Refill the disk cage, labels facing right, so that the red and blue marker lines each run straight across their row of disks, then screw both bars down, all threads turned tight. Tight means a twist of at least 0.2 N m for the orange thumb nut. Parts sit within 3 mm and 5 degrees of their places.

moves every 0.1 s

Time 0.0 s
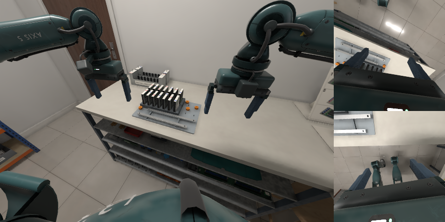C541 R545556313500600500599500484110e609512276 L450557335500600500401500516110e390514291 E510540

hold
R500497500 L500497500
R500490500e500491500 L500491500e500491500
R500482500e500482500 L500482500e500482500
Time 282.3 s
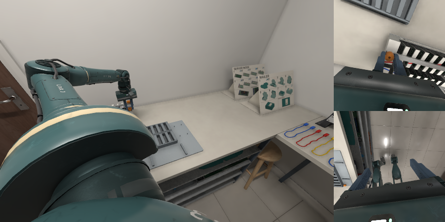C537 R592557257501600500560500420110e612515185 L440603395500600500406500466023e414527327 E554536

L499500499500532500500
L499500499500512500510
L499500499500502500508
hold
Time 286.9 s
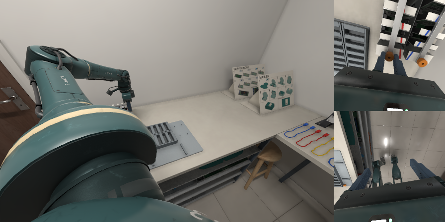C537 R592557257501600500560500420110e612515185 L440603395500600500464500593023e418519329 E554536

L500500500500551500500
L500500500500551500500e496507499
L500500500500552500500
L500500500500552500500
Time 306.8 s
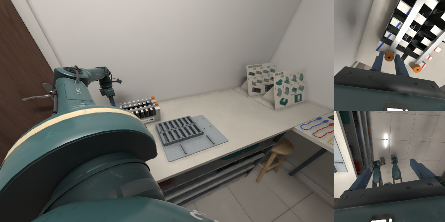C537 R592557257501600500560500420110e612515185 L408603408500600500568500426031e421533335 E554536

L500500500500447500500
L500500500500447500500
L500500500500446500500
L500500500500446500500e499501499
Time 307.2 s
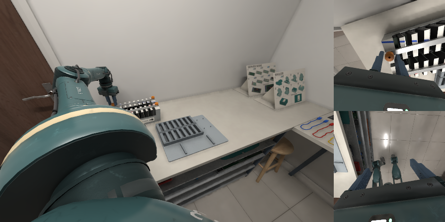C537 R592557257501600500560500420110e612515185 L408603408500600500599500487031e422533336 E554536

L500500500500446500500
L500500500500447500500
L500500500500447500500
L500500500500446500500
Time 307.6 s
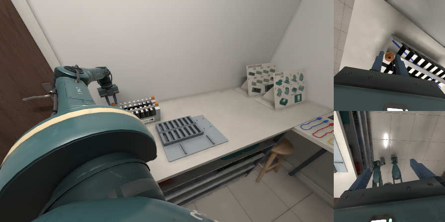C537 R592557257501600500560500420110e612515185 L408603408500600500571500570031e421533335 E554536

L500500500500446500500
L500500500500446500500
L500499500500446500500
L500500500500446500500
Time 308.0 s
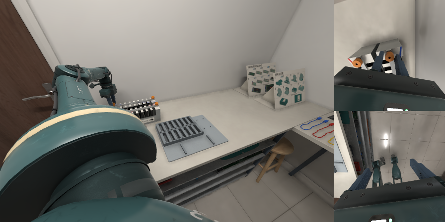C537 R592557257501600500560500420110e612515185 L408603408500600500499500600031e422532336 E554536

L500500501500446500500
L500500501500447500500e500503500
L500500500500447500500
L500500500500449500500
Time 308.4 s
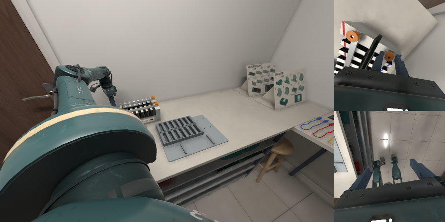C537 R592557257501600500560500420110e612515185 L408603408500600500427500569031e422532336 E554536

L500500500500468500500
hold
L500500500500498500500
hold
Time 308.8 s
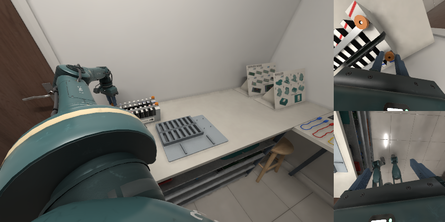C537 R592557257501600500560500420110e612515185 L408603408500600500411500546031e422532336 E554536

hold
hold
L500501500500501500469
hold
L500501500
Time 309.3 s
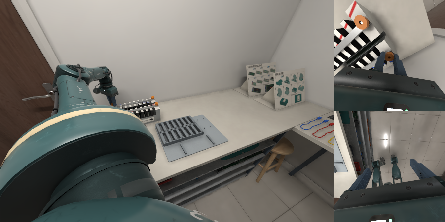C537 R592557257501600500560500420110e612515185 L408603408500600499411500546024e422532336 E554536

hold
L500501500500503500500
L500501500500522500500
L500501500500542500500
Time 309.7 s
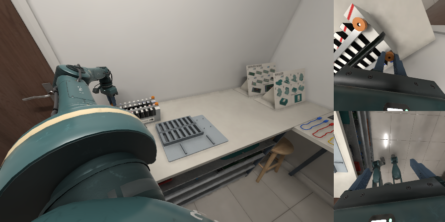C537 R592557257501600500560500420110e612515185 L408603408500600500418500557023e422532336 E554536

L500501500500552500500
L500501500500554500500
L499501500500554500500
L499501500500553500500
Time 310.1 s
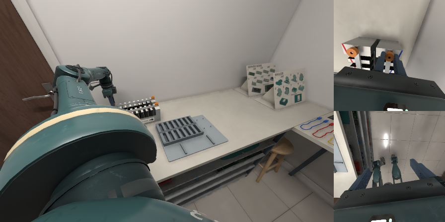C537 R592557257501600500560500420110e612515185 L408603408500600500473500596023e422532336 E554536

L499501500500554500500
L499501500500554500500
L499501500500554500500
L499501500500554500500
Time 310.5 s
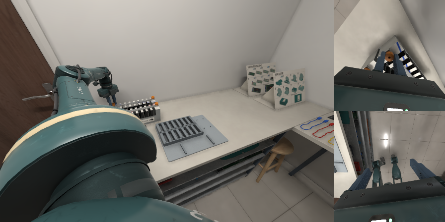C537 R592557257500600500560500420110e612515185 L408603408500600500560500580023e422533336 E554536

L499501500500553500500
L499501500500553500500
L499501500500554501500
L499501500500555501500e497504498
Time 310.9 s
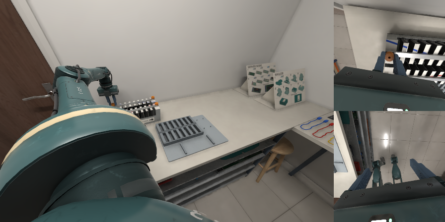C537 R592557257500600500560500420110e612515185 L408603408500600500599500513023e422533336 E554536

L499501500500554500500
L499501500500554500500
L499501500500553501500
L500501500500554500500
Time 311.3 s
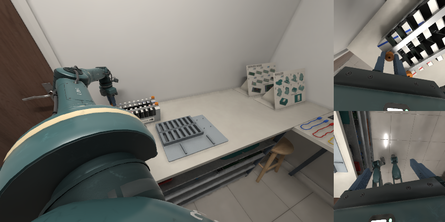C537 R592557257500600500560500420110e612514185 L408603408500600500584500446023e421534335 E554536

L500501500500554500500
L500501500500554501500
L500501500500553500500
L500501500500553500500
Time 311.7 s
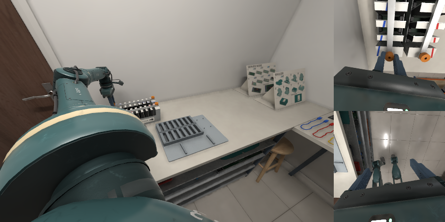C537 R592557257501600500560500420110e612514185 L408603408500600500509500400023e421534335 E554536

L500501500500554500500
L500501500500554500500
L500501499500554500500
L499501499500550500500
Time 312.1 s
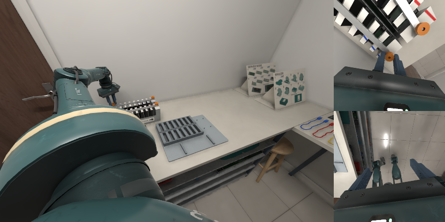C537 R592557257501600500560500420110e612514185 L408603408500600500442500418023e421534335 E554536

L500501499500531500500
L500501499500512500510
L500501499500502500508
hold
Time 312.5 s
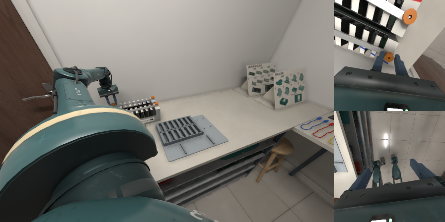C537 R592557257501600500560500420110e612515185 L408603408500600500416500446031e421534335 E554536

hold
L500499501500496500500
L500500501500478500500
L500500500500458500500
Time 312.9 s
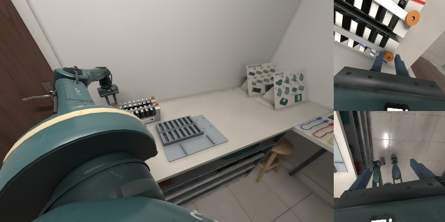C537 R592557257501600500560500420110e612514185 L408603408500600500420500440031e421534335 E554536

L500500500500448500500
L500500500500446500500
L500500500500446500500
L500500500500446500500e499502499
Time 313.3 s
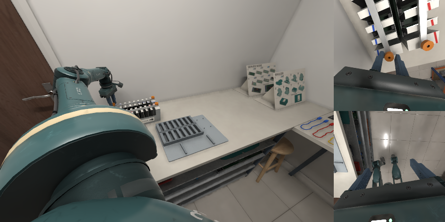C537 R592557257501600500560500420110e612514185 L408603408500600500493500400031e421533335 E554536

L500500500500446500500
L500500500500447500500
L500500500500447500500
L500499501501446500500
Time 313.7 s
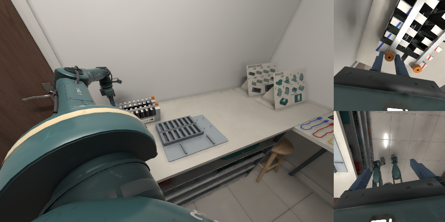C537 R592557257501600500560500420110e612514185 L408603408500600499567499426031e421534336 E554536

L500500500501446500500
L500500500500446500500
L500500500500446500500
L500500500500446500500
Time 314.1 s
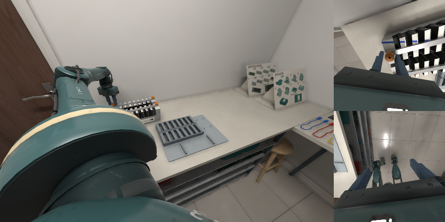C537 R592557257501600500560500420110e612514185 L408603408500600500600500497031e422533336 E554536

L500500500500446500500
L500500500500446500500
L500500500500446500500e500500499
L500500500500446500500
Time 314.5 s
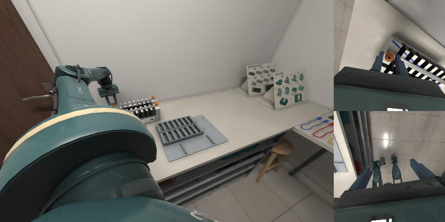C537 R592557257501600500560500420110e612514185 L407603408500600500571500570031e422533336 E554536

L500500500500446500500
L500500500500446500500
L500500500501446500500
L500500500501447500500
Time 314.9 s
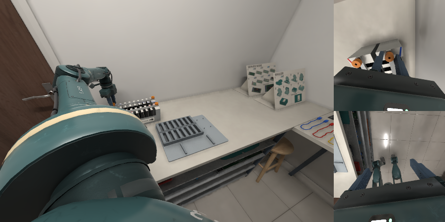C537 R592557257501600500560500420110e612515185 L408603408500600500498500600031e422532336 E554536

L500499500500447500500e499502499
L500499500500446499500
L500500500500446499500
L500500500500450500500
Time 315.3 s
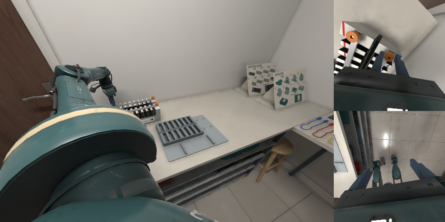C537 R592557257501600500560500420110e612515185 L407603408500600500427500568031e422532336 E554536

L501500500500468500500
L500500500
hold
hold
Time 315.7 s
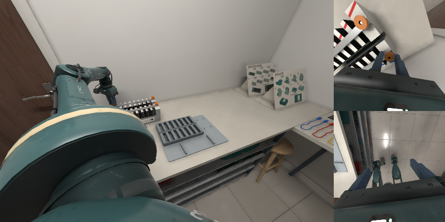C537 R592557257501600500560500420110e612515185 L408603408500600500411500545031e422532336 E554536

L500500500500500500469
hold
hold
hold
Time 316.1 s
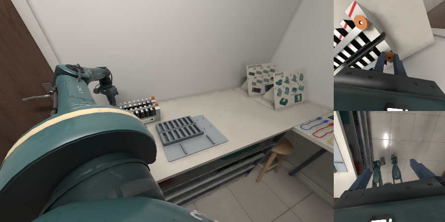C537 R592557257501600500560500420110e612515185 L408603408500600500411500545023e422532336 E554536

L500500500500504500500
L500500500500523500500
L500500500500542500500
L500500500500551500500
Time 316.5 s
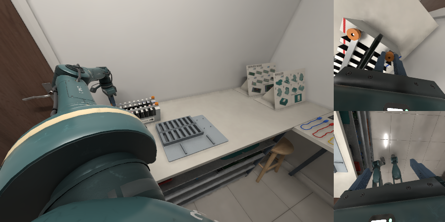C537 R592557257501600500560500420110e612515185 L408603408500600500437500578023e422532336 E554536

L500500500500553501500
L500500500500554501500
L500500500500554500500
L500500500500554500500
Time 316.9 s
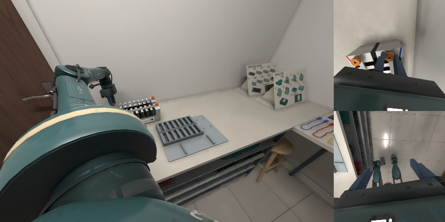C537 R592557257501600500560500420110e612515185 L408603408500600500513500599023e422532336 E554536

L500500500500554500500
L500500500500554501500
L500500500500553501500
L500500500500553500500
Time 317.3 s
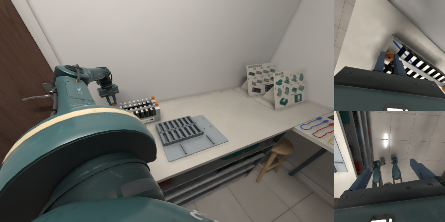C537 R592557257501600500560500420110e612515185 L408603408500600500574500568023e422532336 E554536

L499500500500554500500
L499500500500554500500
L500500500500554501500
L500500500500553501500
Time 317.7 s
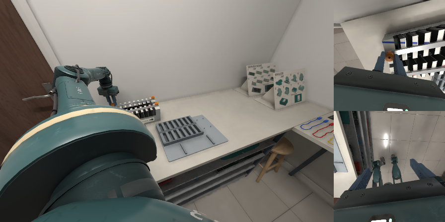C537 R592557257501600500560500420110e612515185 L408603408500600500599500483023e422533335 E554536

L499500500500554501500e498503499
L499500500500554501500
L499500500500553501500
L499500500500553501500
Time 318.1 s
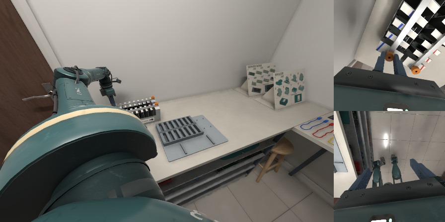C537 R592557257501600500560500420110e612515185 L408603408501600500556500417023e421534335 E554536

L499500500500554501500
L499500500500554501500
L499500500500553501500
L499500500500554500500
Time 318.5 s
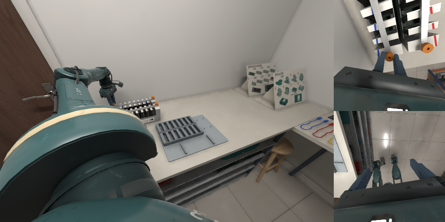C537 R592557257501600500560500420110e612515185 L408603408500600500480500402023e421534335 E554536

L499500500500554500500
L499500500500554501500
L499500500500549501500
L499500500500531500500
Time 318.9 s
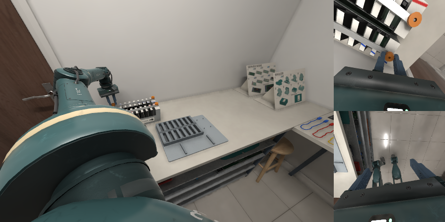C537 R592557257501600500560500420110e612515185 L408603408500600500419500442023e421534335 E554536

L499500500500512500510
L499500500500502500508
hold
hold
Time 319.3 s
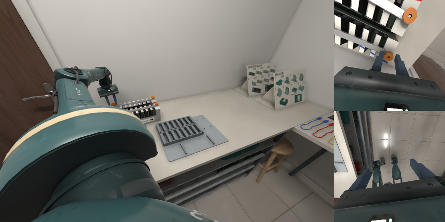C537 R592557257501600500560500420110e612515185 L407603408500600500416500445031e421534335 E554536

L501500500500496500500
L501500500500478500500
L500500500500458500500
L500500500500448500500e499502499
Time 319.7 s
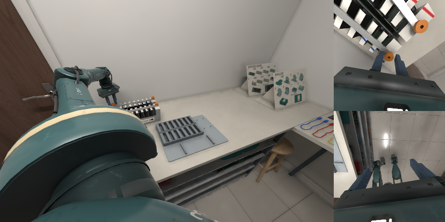C537 R592557257501600500560500420110e612515185 L407603408500600500446500416031e421534335 E554536

L500500500500446500500
L501500500500446500500
L500500500500446500500
L500500500501446500500
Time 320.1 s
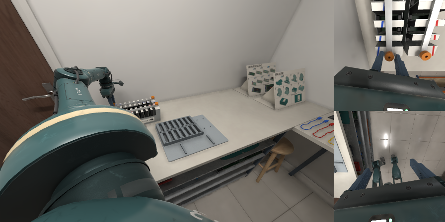C537 R592557257501600500560500420110e612515185 L408603408500600500523500403031e421534335 E554536

L500500500501446500500
L500500500500446500500
L500500500500446499500
L501500500500446499500
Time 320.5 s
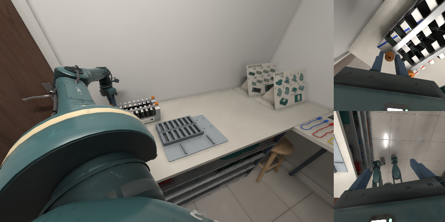C537 R592557257501600500560500420110e612514185 L408603408500600500581500441031e421533335 E554536

L500500500500446500500
L500500500500447500500
L500500500500446500500e499501499
L500499500500446500500
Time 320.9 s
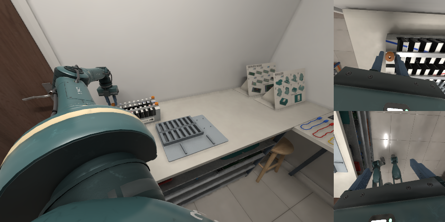C537 R592557257501600500560500420110e612515185 L407603408500600500598500518031e421533335 E554536

L501500500500446500500
L500500500500447500500
L500500500500447500500
L500500500500446500500
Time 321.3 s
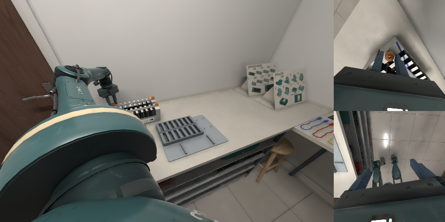C537 R592557257501600500560500420110e612515185 L408603408500600500547500588031e422533336 E554536

L500500500500447500500
L500500500500446500500
L500500500500446500500
L500500500500446500500
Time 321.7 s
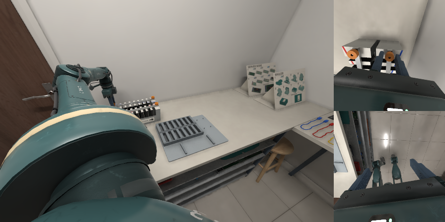C537 R592557257501600500560500420110e612515185 L408603408500600500469500595031e422532336 E554536

L500499501501447500500e499500500
L500499500501446500500
L500500500500449499500
L499500500500468500500
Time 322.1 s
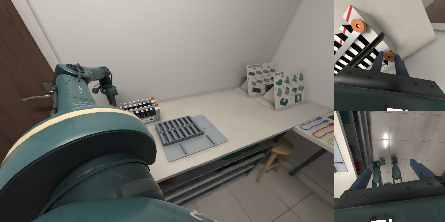C537 R592557257501600500560500420110e612515185 L408603408500600500416500553031e422532336 E554536

L500501500500489500500
hold
hold
L500500500500500500469
